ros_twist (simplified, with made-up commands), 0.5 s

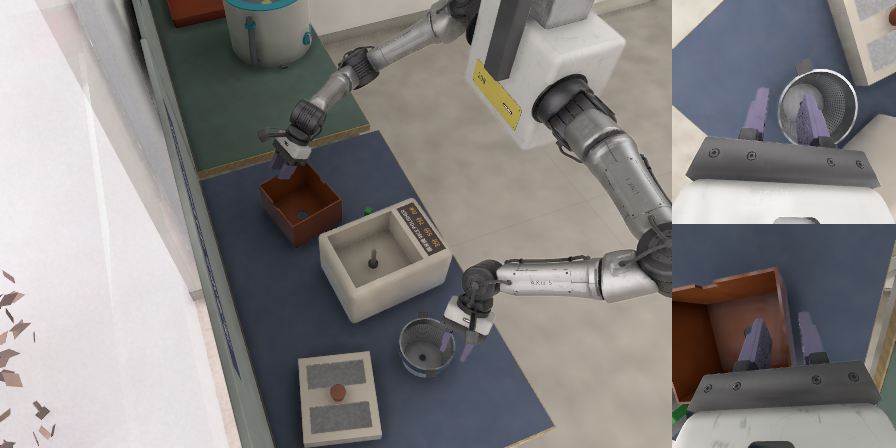R 631 -140 123, 56 15 -81, 25 -97 -1, 34. L 433 498 141, 43 37 -83, 65 -76 0, 35. Base. Camera 802 813 1206, -19 -55 -82, -94 35 -2

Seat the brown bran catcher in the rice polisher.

right_twist: {linear: {x: 0.000, y: 0.000, z: -0.032}, angular: {x: 0.00, y: 0.00, z: 0.00}}
right_gripper: {position: 0.034}
left_twist: {linear: {x: 0.000, y: 0.000, z: 0.000}, angular: {x: 0.00, y: 0.00, z: 0.00}}
left_gripper: {position: 0.035}
cmd_vel: {linear: {x: 0.000, y: 0.000}, angular: {z: 0.000}}
